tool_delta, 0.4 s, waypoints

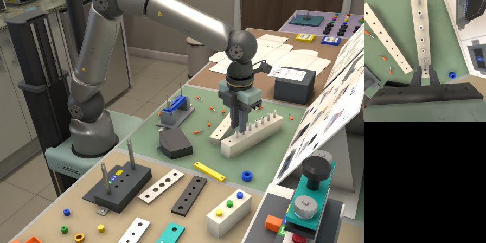R 121 543 819, 0 100 0, 61 0 -79, 18. Camera 623, -3 54 84, 100 6 0

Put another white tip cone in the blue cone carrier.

R500500520500500500500
